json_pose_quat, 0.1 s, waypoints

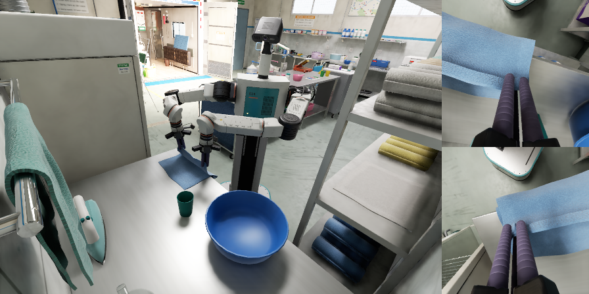R 305 -451 937, -14 13 -98, 26 96 9, 12. L 459 -292 937, 4 -3 -100, 25 97 -2, 12. Camera 1373 -169 1591, -86 -4 -51, -8 100 6
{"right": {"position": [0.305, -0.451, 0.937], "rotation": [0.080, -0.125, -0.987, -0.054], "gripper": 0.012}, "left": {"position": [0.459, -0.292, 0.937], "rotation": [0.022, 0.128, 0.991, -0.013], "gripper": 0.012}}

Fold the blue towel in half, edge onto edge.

{"right": {"position": [0.316, -0.462, 0.925], "rotation": [0.083, -0.126, -0.987, -0.054], "gripper": 0.007}, "left": {"position": [0.472, -0.303, 0.925], "rotation": [0.022, 0.128, 0.991, -0.012], "gripper": 0.006}}
